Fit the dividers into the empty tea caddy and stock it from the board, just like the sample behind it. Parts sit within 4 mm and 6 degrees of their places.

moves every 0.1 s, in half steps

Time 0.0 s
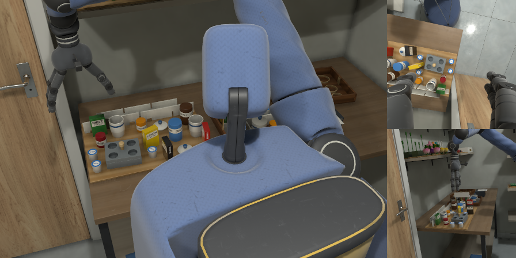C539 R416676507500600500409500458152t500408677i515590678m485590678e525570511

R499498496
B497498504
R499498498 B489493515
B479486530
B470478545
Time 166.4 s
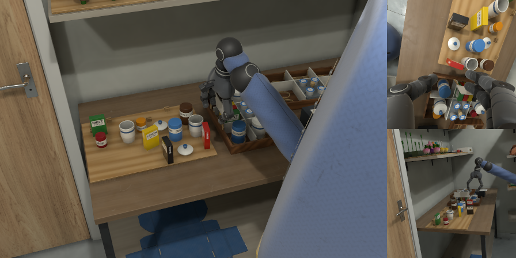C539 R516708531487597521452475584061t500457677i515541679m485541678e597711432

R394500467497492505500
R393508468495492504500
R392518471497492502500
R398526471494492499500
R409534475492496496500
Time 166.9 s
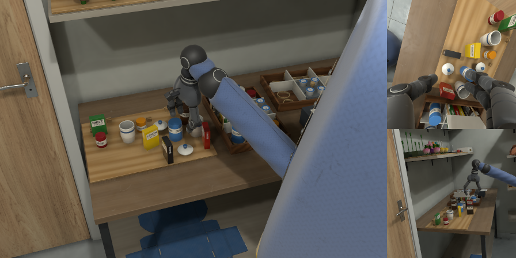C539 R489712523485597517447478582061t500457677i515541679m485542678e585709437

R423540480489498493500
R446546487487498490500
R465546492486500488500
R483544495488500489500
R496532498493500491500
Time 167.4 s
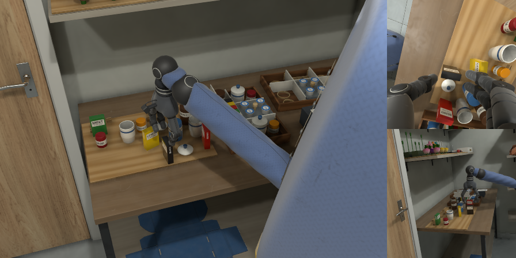C539 R476723520494600507445491583061t500457677i515541679m485542678e574707441

R502516499
hold
hold
R499502496
R499510496
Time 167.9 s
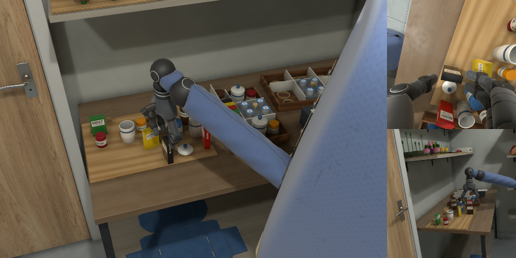C539 R476726520497600505445494583061t500457677i515541679m485542678e574706441

R500522497
R500528497
R500528497
R500522497
R500512497
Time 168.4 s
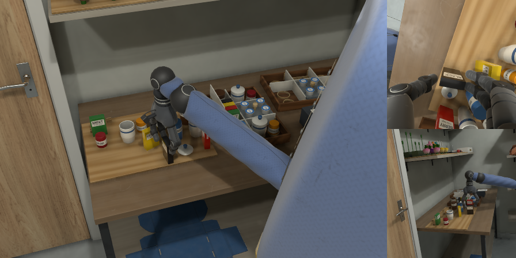C539 R475734520497600505445494583061t500457677i515541679m485542678e575707440

hold
R500496497
Rt500505500i500495500m500495500
Rt500512500i500489500m500488500
Rt500507499i500494499m500495499
Rt500501500m500499500
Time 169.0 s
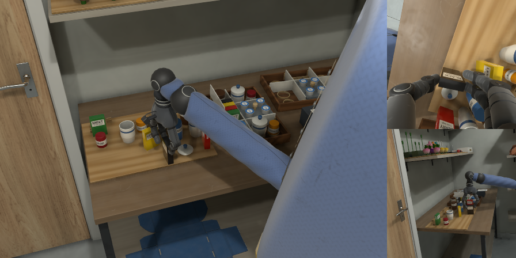C539 R476734520497600505445494583049t500463677i515533678m485537679e575707440

Rt500506499i500496499m500495499
Rt500516496i500489498m500486497
Rt500525492i500482496m500479495
Rt500527491i500483495m500475494
Ri500488496m500473493
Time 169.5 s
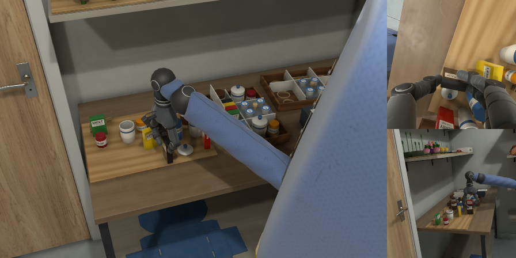C539 R475734520497600505445494583038t500469676i515520675m485539679e575707440

Rt500520494i500495499m500474494
Rt500515495i500502501m500476494
Rt500511497i500506503m500479496
Rt500508498i500507503m500481496
R500494497t500506499i500507502m500483497
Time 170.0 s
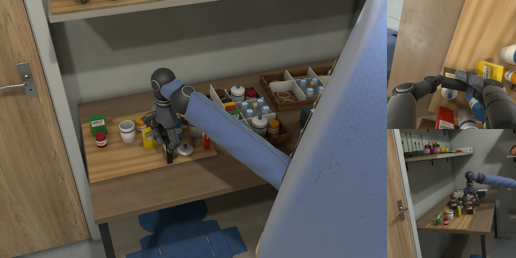C539 R475734520497600505445494583037t500470676i515518675m485540679e575707440

R500478497502500503500t500506499m500484497
R500458497507500509500i500503501
R502434496512500516500m500484496
R503414495518500519500i500501500m500483496
R503400495518500519500m500485497
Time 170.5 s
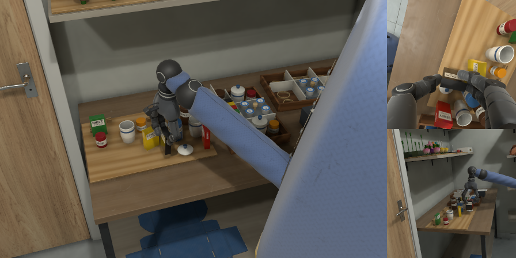C539 R475722520487598513446482582040t500468677i515523676m485539679e579708438

R503396495515500516500
R504404499510500513500t500510497m500483497
R507418502507500509500
R517432512507500505500i500499500
R531442524507500502500t500511497m500482496
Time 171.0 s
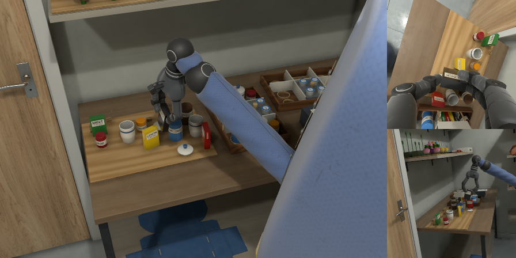C539 R477701521477595522449469580040t500468677i515523676m485538679e579708440

R554450539506500501500i500498500
R570454552506502501500
R579464560506504498500
R582472565506504495500m500484497
R585484565506506495500
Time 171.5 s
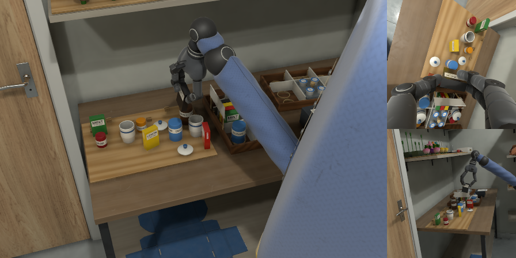C539 R495689536477593527450465579039t500468677i515521676m485538679e581707444

R584492566506506495500t500509497i500501500m500485497
R584504566506504495500i500502500
R584510566505504493500m500486497
R585516565504506492500t500511497i500500499m500482496
R585516565504506492500t500514496i500497499m500480495
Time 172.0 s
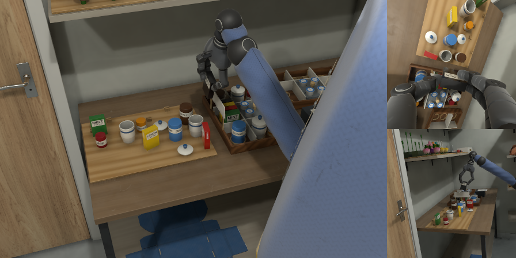C539 R517691554482593531451464580040t500468676i515522676m485538679e588707448

R585516565504504492500t500515496i500496499m500479495
R584516566505504493500t500516496i500496499
R584516566506506495500t500515496
R585516565509506495500t500514496i500499500m500481496
R585516565512504496500t500512497i500502501m500482496
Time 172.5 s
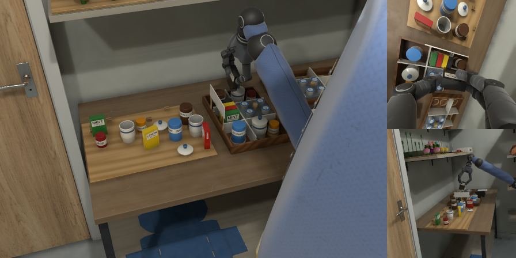C539 R537695570487593535453464580037t500468676i515518675m485538679e594707451

R585516565512504496500t500511497m500483496
R585516565512506496500t500510498i500503501m500484497
R585516565512506496500t500509498
R585516565512504496500
R584516566509504495500i500501500m500483496
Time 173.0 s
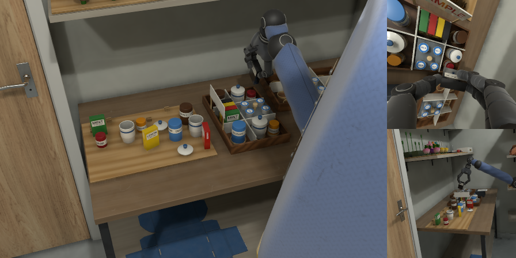C539 R561701590492589544454458578040t500468677i515521676m485539679e599707453

R584516566508506494500
R584516566508506494500
R585516565505506493500
R584514566502504493500t500511497m500482496
R584514566501504494500
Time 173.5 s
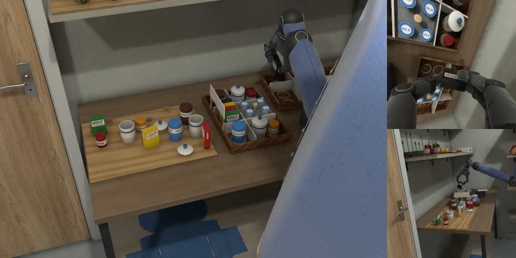C539 R581706607498588547456457579040t500468677i515521676m485538679e604704461

R584514566498504494500
R584516566493506495500
R584514571489506493500
R583512569485504494500
R585510568482504497500
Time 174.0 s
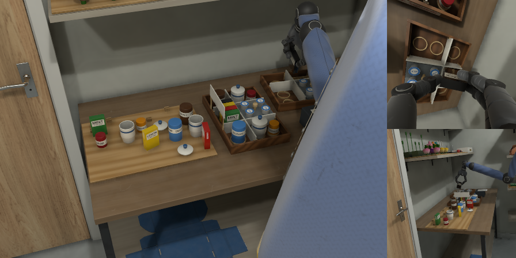C539 R603711626504591541457464583040t500468677i515521676m485538679e609696479

R581516563478504497500
R574520561478504497500
R563532550482502499500
R551544539486500498500
R531552524492500499500
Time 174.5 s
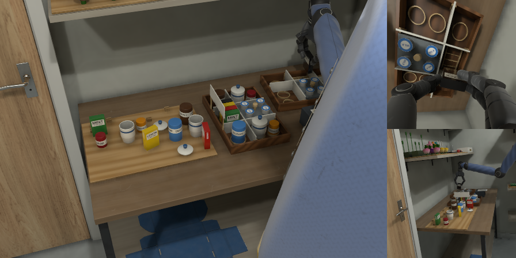C539 R623719641506597523459481589040t500468677i515522676m485538679e614682499

R517552512494502499500
R506544501
R502528499500500500500
R499512496
hold
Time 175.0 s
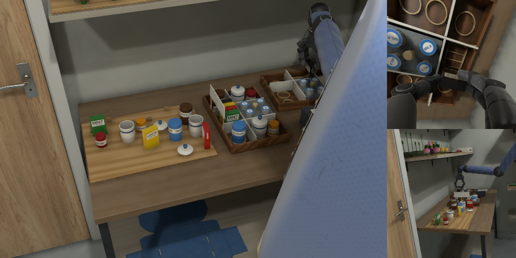C539 R626731644506598518459486590040t500468677i515522676m485538679e615680502

R500496497
hold
R500496497500500500500
R500496503497500500500
R499498506494500499500
R501500504494502499500
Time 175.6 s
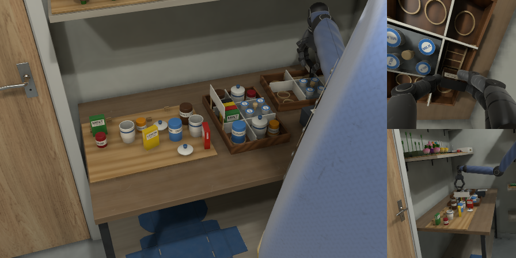C539 R626731645507598517459488590040t500468677i515522676m485538679e615678504

R500504497
R498502494
R494500492
R497498492
R499500493
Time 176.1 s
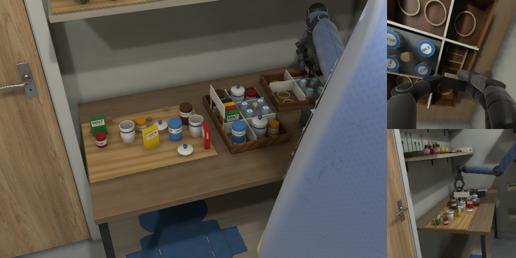C539 R625732645507599515460489591040t500468677i515522676m485538679e615678504

R502500496498500501500
R503500500497500502500
R507500502495500507500
R508500504493500511500
R509498505492500512500
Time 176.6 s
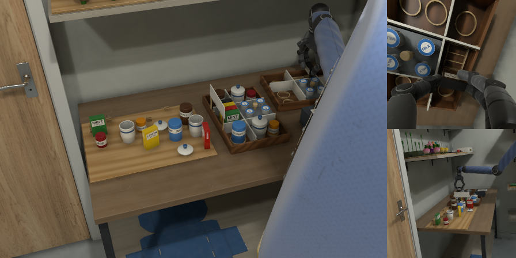C539 R626734645502599512460490591040t500468677i515522676m485538679e614676507

R508498507492500509500
R507498505495500507500
R504500499
R500500497
R499502496
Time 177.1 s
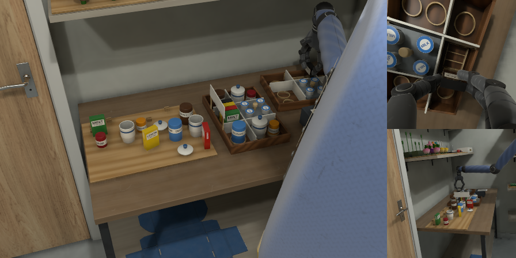C539 R628735647497600507460492591040t500468677i515522676m485538679e613671511

hold
Ri500499500m500481496
Rt500511497
hold
Rt500510498m500484497
R499498498t500504499m500493499
R498498501t500499500i500501500m500501500
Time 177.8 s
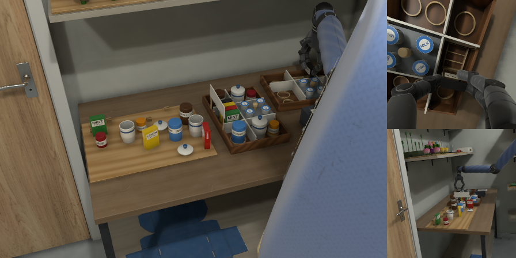C539 R628735647498600507460492591040t500468677i515521676m485539679e613671511

Rt500498500i500502500m500502500
Rt500498500i500504500m500503500
Rt500497500i500505500m500503500
Rt500494500i500513501m500505500
Rt500494500i500513502m500503500
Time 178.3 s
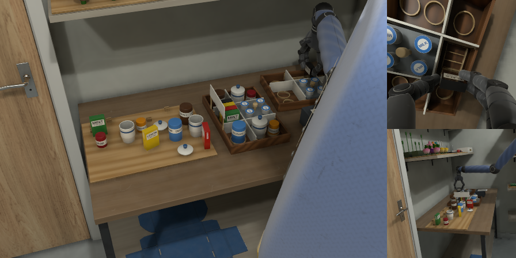C539 R627736647498600507460492591050t500462677i515527676m485543679e613671512

Rt500497500i500511502m500499500
Ri500506501m500495499
hold
Ri500502500
R499482498
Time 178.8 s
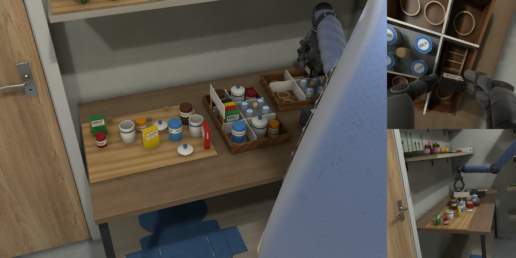C539 R627736647498600507460492591057t500459677i515538678m485540678e613671511

R499462498
R492444493
R482434484t500498500i500502500m500501500
R463434473500502500500
R449440464498504501500
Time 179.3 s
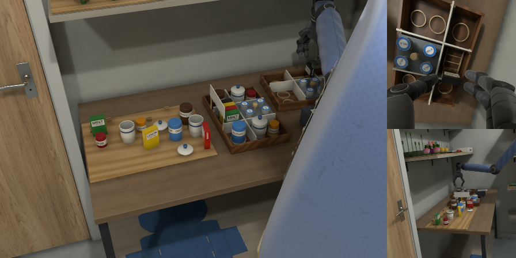C539 R623723645498600508461492592059t500458677i515540678m485540678e610673510

R431456455501508502500m500501500
R418470445504514502500
R409480437510518503500
R406484434517520505500
R405486432521522507500
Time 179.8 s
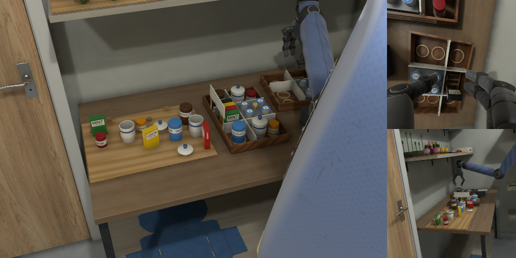C539 R605715633497599514471485595061t500458677i515541678m485541678e601686494

R404486434522522508500
R405486435522520511500
R404488434520518512500
R405488435516518513500
R405486435514520514500
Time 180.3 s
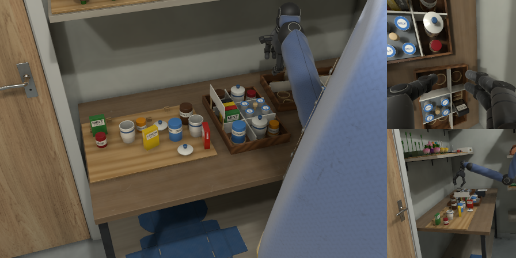C539 R577711615493593535492464593061t500458677i515541678m485541678e594699472

R406486437510520515500
R405486435507518515500
R406484437502516516500
R406484437500516516500
R406484437497516515500
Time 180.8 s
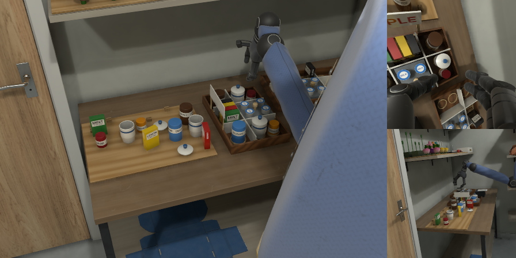C539 R552708599487590542513460591061t500458677i515541678m485541678e593704459

R405484438495516517500
R405482438492516516500
R406482437492516516500
R407482438491516515500
R406484437491516515500
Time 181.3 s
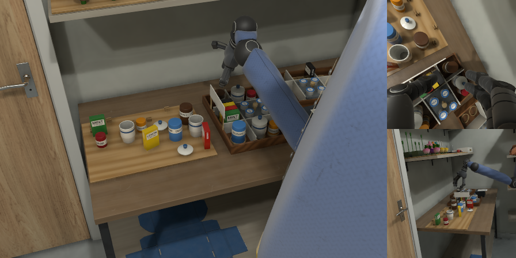C539 R530705584482590540530467589061t500458677i515541678m485541678e593705456

R405482438490516513500
R405482438488516514500
R406482439487516513500
R406482439487516513500
R406482439487516510500
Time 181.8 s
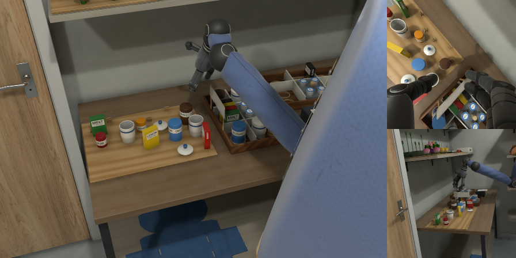C539 R502701567477591534549480585061t500458677i515541678m485541678e590704460

R405484438486516508500
R405490438485516507500
R403496439485516507500
R405508438484516505500
R406518439484514502500
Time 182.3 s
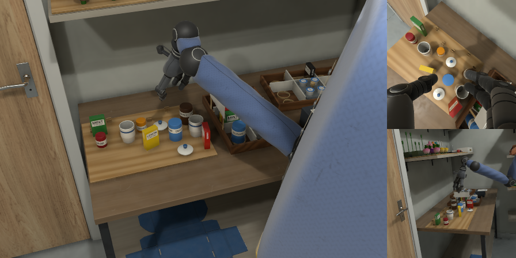C539 R480700552477593527561492579061t500458677i515541678m485541678e581700467

R412526444482512497500
R422536450480506491500
R439542462480502488500
R459550474483500485500
R479556486485500484500
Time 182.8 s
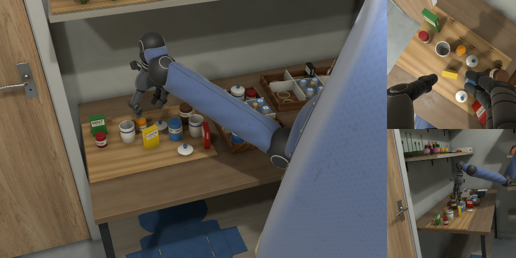C539 R459712540487599512566500575061t500458677i515541678m485541678e567695469

R491562495483500482500
R499558498485500484500
R499546498488500489500
R500528497494500492500
hold
